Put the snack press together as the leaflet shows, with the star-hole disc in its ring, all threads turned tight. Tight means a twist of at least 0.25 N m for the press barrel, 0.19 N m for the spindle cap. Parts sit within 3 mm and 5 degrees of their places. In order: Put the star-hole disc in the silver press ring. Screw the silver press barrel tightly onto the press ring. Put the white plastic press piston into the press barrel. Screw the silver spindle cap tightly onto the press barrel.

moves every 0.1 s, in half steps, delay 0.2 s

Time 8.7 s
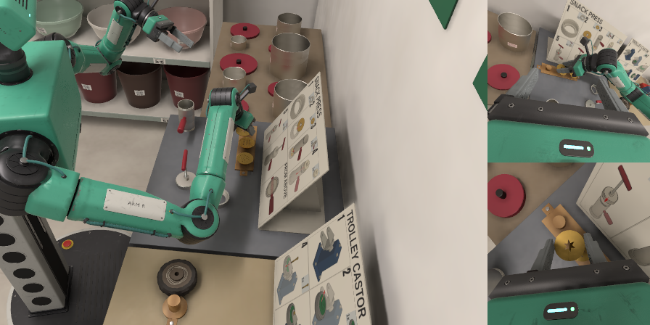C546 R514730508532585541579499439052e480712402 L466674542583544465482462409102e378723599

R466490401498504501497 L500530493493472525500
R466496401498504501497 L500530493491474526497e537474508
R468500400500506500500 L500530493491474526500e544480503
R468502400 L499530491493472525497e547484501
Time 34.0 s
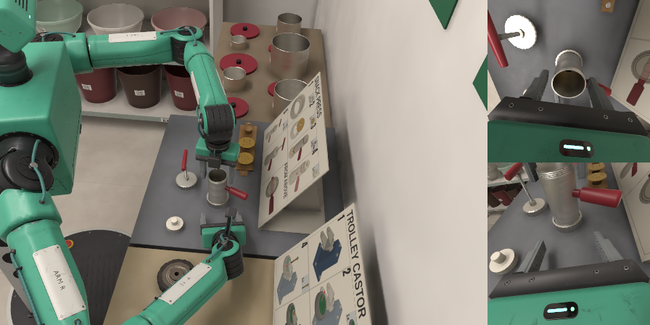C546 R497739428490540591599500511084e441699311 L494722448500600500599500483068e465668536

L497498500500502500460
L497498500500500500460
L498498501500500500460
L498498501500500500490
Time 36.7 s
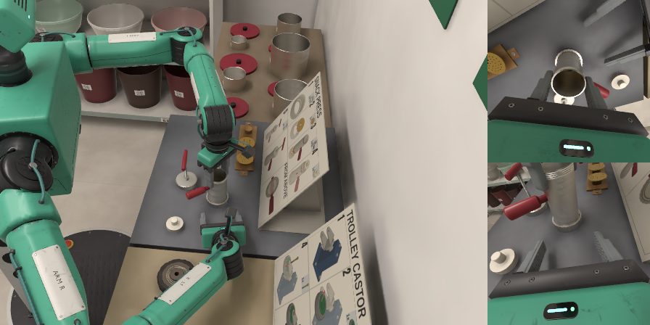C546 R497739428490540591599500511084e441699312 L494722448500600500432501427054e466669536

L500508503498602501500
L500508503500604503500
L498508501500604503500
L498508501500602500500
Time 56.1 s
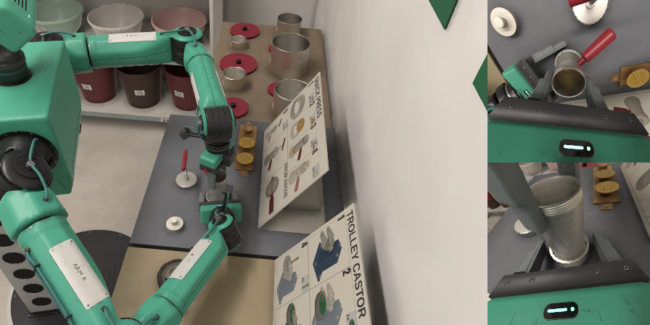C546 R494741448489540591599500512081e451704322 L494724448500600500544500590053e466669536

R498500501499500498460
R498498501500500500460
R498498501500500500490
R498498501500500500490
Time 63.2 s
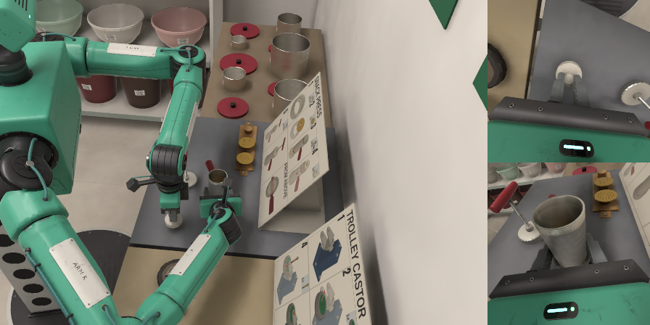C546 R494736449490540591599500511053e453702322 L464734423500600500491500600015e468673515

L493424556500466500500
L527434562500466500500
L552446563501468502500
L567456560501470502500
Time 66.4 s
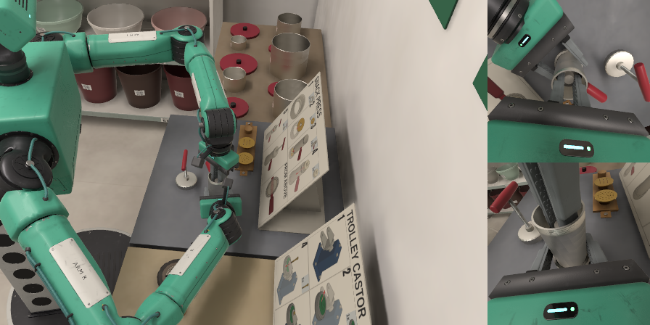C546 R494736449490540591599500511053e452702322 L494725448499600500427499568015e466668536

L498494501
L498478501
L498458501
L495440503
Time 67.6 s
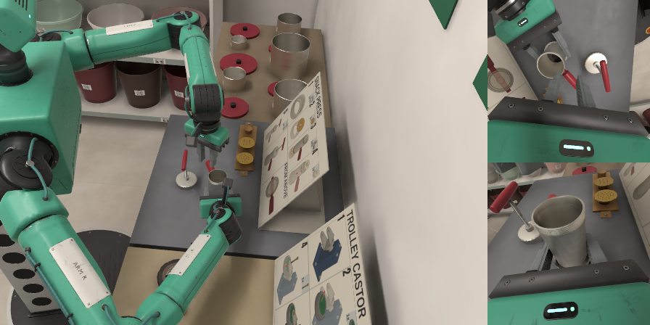C546 R494736449490540591599500511053e452702322 L485711454500600500412500547027e463660543

L455506530501466502500
L456506529501464502500
L456506529500466500504
L461506525502470499500
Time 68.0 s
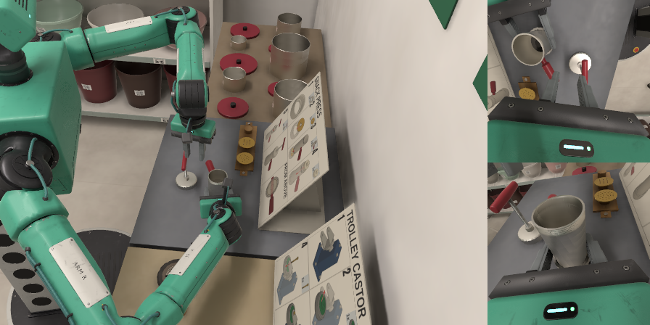C546 R494736449490540591599500511053e452702322 L476713460500600500402500522032e461660551

L468504520500476500500
L481500511500486500500
hold
L498500501
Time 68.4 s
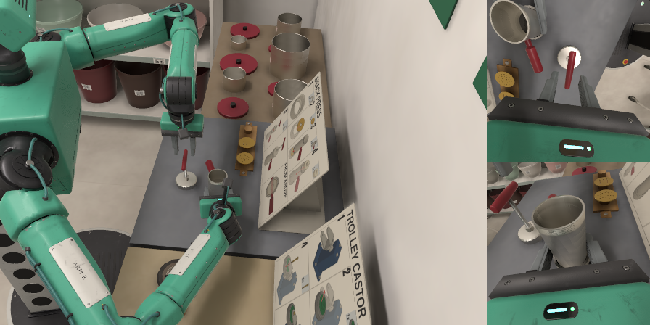C546 R494736449490540591599500511053e452702322 L469714465500600500400500501036e458660556

hold
hold
hold
L499510498500498500500
L500524497
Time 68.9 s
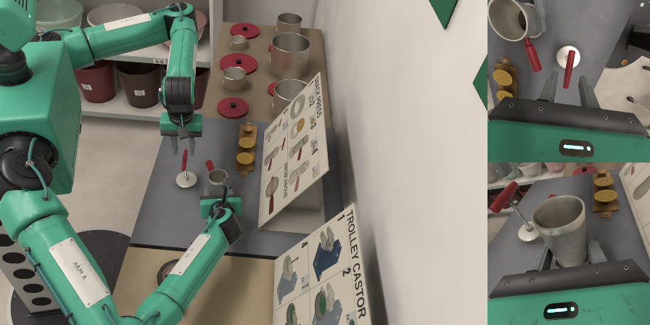C546 R494736449490540591599500511053e452702322 L469714465500600500400500500036e458660557

L500534497
L499536498
L497526500
L498514501
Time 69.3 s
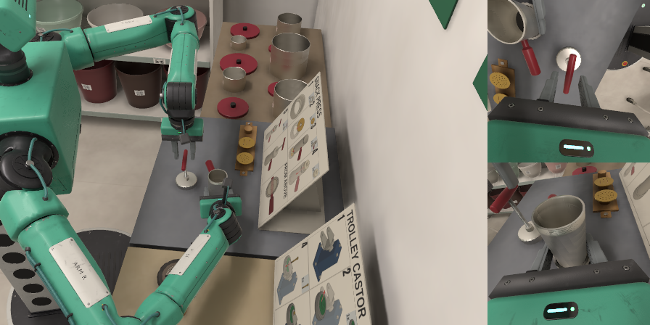C546 R494736449490540591599500511053e452702322 L469720464500600500400500499036e459664556

hold
L497500502
L497498502500500500464
hold
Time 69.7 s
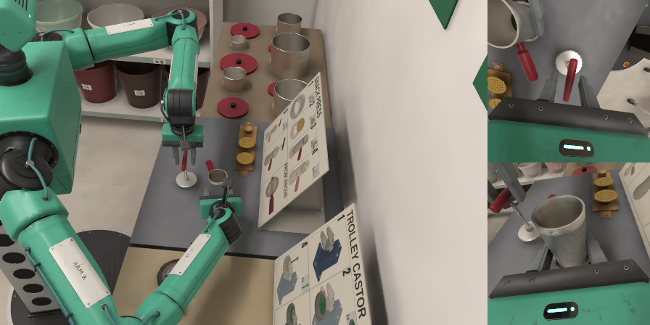C546 R494736449490540591599500511053e452702322 L469723464500600500400500499036e459665556

hold
hold
hold
hold
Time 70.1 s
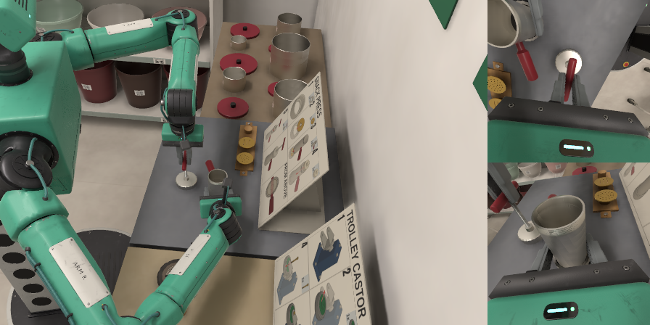C546 R494736449490540591599500511053e452702322 L469723464500600500400500499012e459665556

L497480500
L497460500500498500500
L498436501500492500500e497462502
L501420502500488500500e494448499
L507410500500482500500e495448496
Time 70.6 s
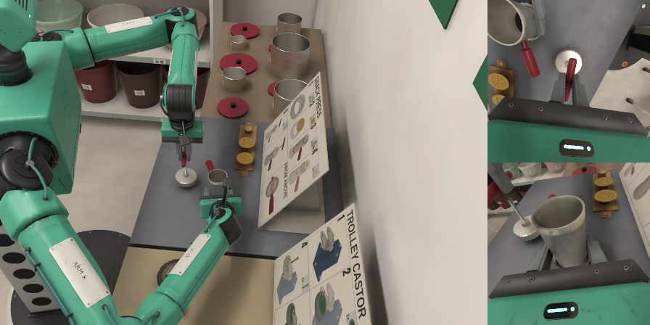C546 R494736449490540591599500511053e452702322 L469718464500600500400500498012e459663556

L512412496500478500500
L535424490500476500500
L557444484500474500500
L570468482500476500500
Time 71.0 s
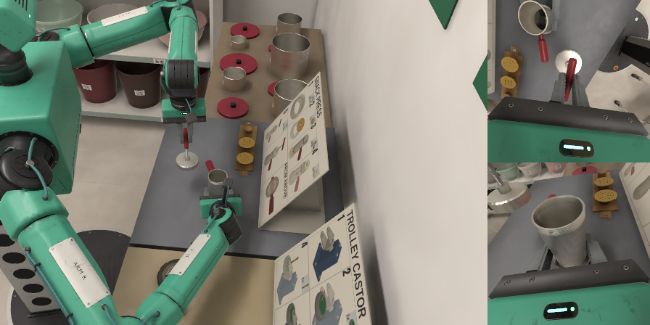C546 R494736449490540591599500511053e452702322 L472699463500600500401500484012e458652555

L569488483500482497500
L555496488500486497500
L537498491499490498500
L517500496
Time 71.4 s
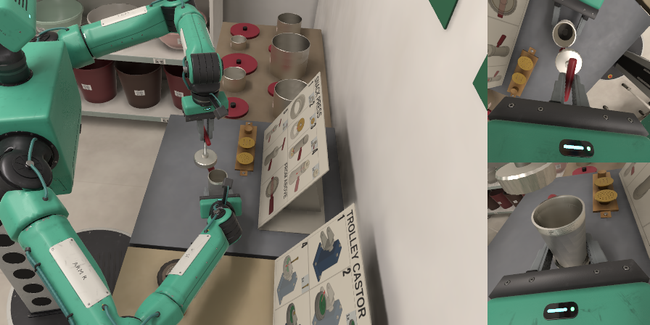C546 R494736449490540591599500511053e452702322 L487693459500600500405500468012e460648548

L503500500
hold
hold
R498502501 L502498486
R498506501 L511500470
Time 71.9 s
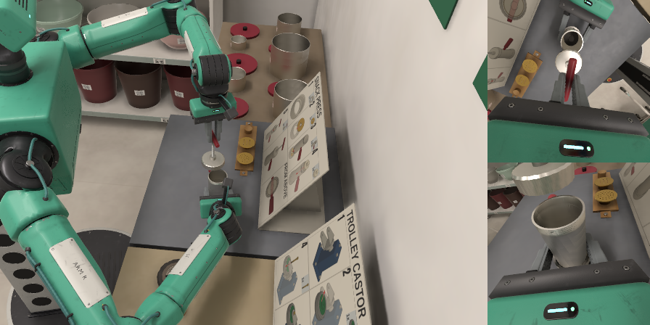C546 R494736449490540591599500511053e452702322 L491693458500600500406500465012e461648545

L514504458
L516506457
L511510470
L505514489
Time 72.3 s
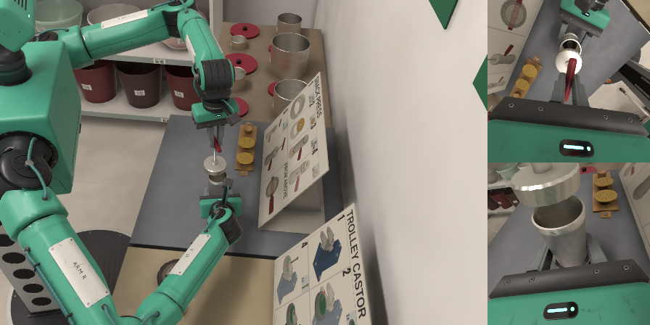C546 R494736449490540591599500511053e452702322 L493694452500600500406500465012e463648539

L500516500
L498516501
hold
L498502501
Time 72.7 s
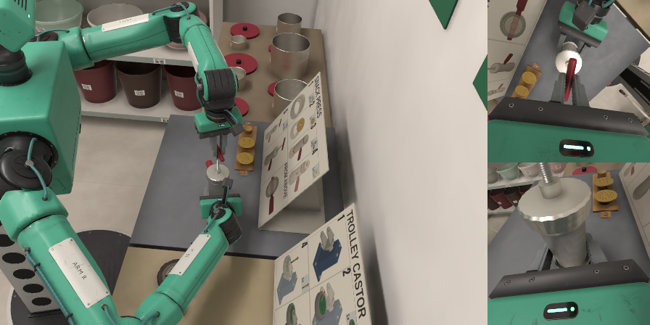C546 R494736449490540591599500511053e452702322 L494697448500600500406500465012e464650535

hold
hold
L500500503500516500500
L500500503500536500500
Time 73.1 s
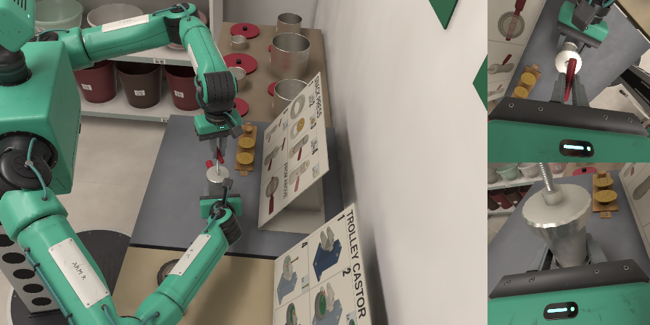C546 R494736449490540591599500511053e452703322 L494698447500600500406500465012e464650535

L500500503500566500500
L500500503498594501500
L500500503498608501500
L500500503498604501500
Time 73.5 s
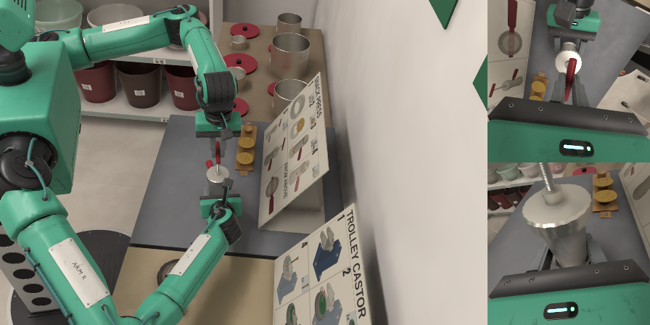C546 R494736449490540591599500511053e452703322 L494698447500600500400500501012e464651535

L500500503500578500500
L500500503500550500540
L500500503500526500540
L500500503500508500540
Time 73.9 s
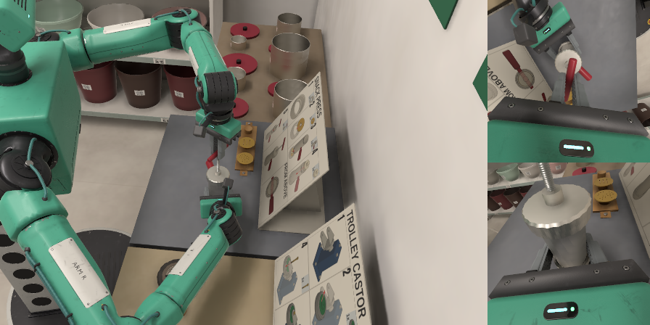C546 R494736449490540591599501511053e453703322 L494698447500600500422500562012e465654535

L498498501500502500540
L498498501500500500524
hold
hold
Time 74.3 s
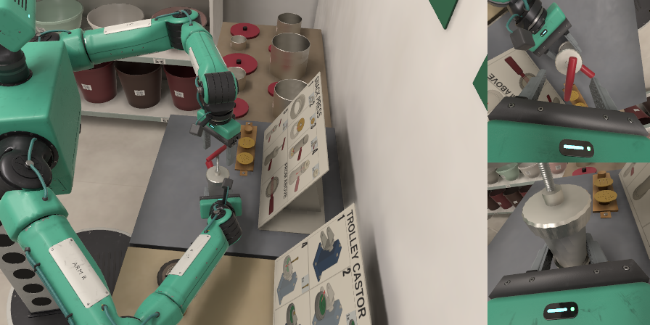C546 R494736449490540591599500511053e452703322 L494698448500600500426500568079e465655535

hold
L521496509499492498500
L546494514499482498500
L559494507498478501500
L560498491500478500500
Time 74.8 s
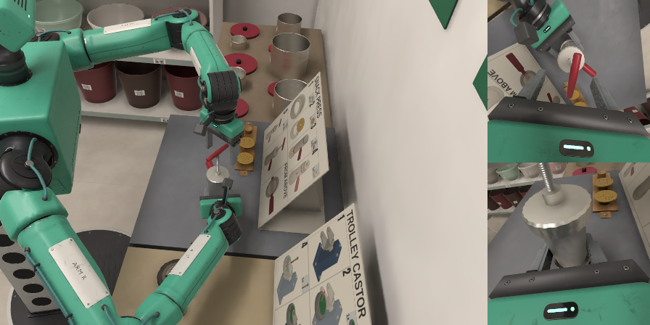C546 R494736449490540591599500511053e452703322 L498698449500600500423500564079e465654535

L552500473500476500500
L538500461499476498500
L515500452500478497500
L489498454500478497500
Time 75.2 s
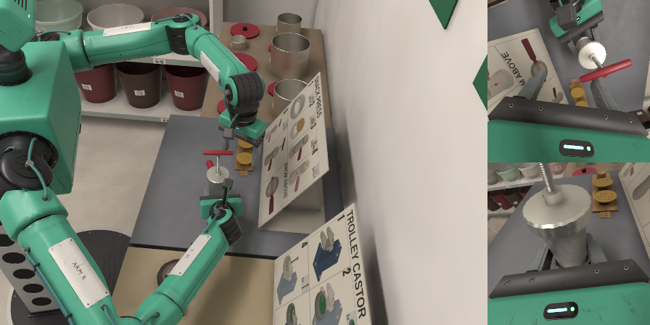C546 R494736449490539591599500511053e452703322 L510698445499600500413499550080e466654528

L464498467499478498500
L446498487499476498500
L443500516500476500500
L449500539500478500500
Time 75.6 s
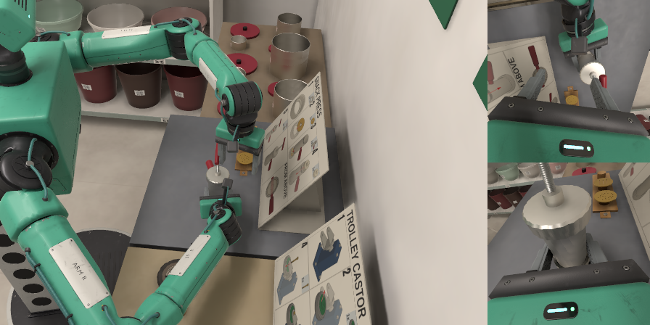C546 R494736449490540591599500511053e452703322 L506698437500600500406500534079e466653520

L469500556500478500500
L492498567500476500500
L519498565500476503500
L540500553500478503500
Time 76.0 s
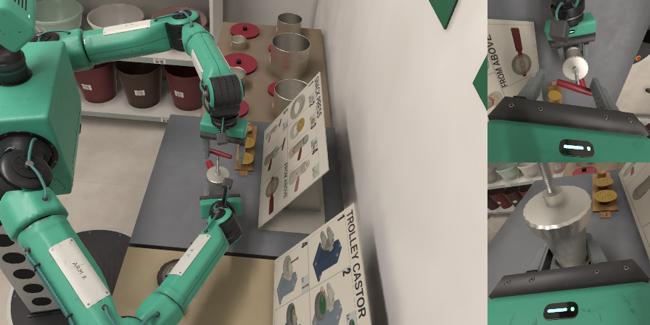C546 R494736449490540591599500511053e453702322 L498698445501600500402501518079e465653530

L554500528500478500500
L557500501502478499500
L546500475502478499500
L527498459502478499500
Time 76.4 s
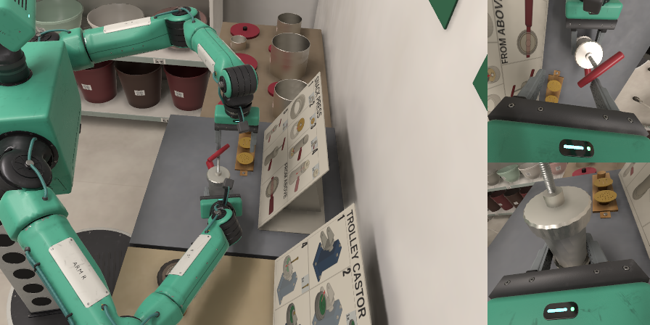C546 R494736450490539591599501511053e452703322 L507698454500600499400500500080e464654537

L499498454499478498500
L473500458499478498500
L451500476499478498500
L439498497500476500500e495490521
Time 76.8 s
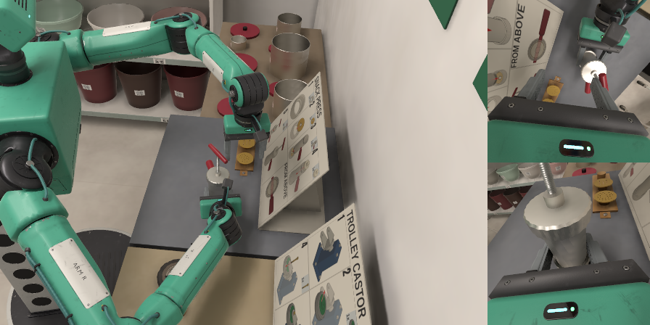C546 R494736449490540591599500511053e452703322 L511698445500600500401500483079e466653527

L439498524500476500500
L450500548500478500500
L474500563500478500500
L497498568501478502500
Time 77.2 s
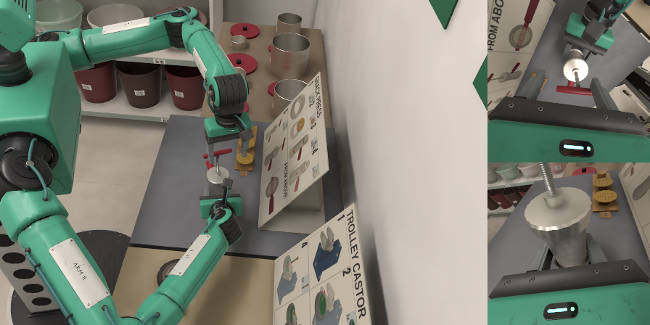C546 R494736449490540591599500511053e452703322 L499698447501600500406501466079e465651531

L523498557501478502500
L542500541500478500500
L552500517500478500500
L550500491500478500500
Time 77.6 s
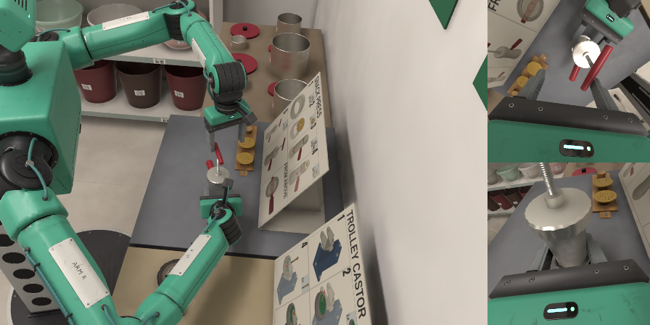C546 R494736450490540591599501511053e452703322 L501698459500600500413500451080e462651543

L534500466500478500500
L512500452502476499500
L484498453502476499500
L459498460499476498500
